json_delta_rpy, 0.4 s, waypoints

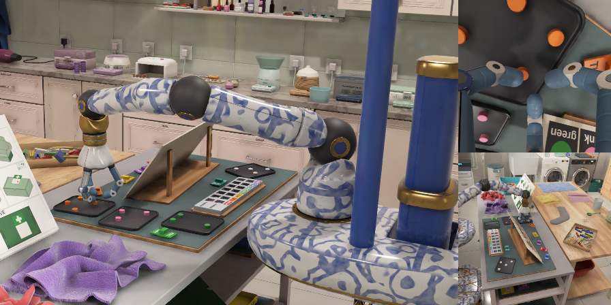R 646 87 27, -1 -3 -100, -1 -100 3, 25, tips 0 -22 134, 18 10 133, -17 10 133. Base. Camera -312 1440 608, 39 -88 -26, -91 -41 4

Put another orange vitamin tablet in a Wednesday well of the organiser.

{"arm": {"position": {"x": 0.6, "y": 13.4, "z": -10.0}, "rotation": {"roll": 2.4, "pitch": 0.1, "yaw": 0.0}, "grip": 0.17, "thumb": {"thumb_x": 0.0, "thumb_y": 2.1, "thumb_z": -1.2}, "index": {"index_x": -0.1, "index_y": 0.0, "index_z": 0.1}, "middle": {"middle_x": 0.1, "middle_y": 0.0, "middle_z": 0.1}}, "base": {"forward": -0.1, "left": 0.0, "turn_left": 0.0}}
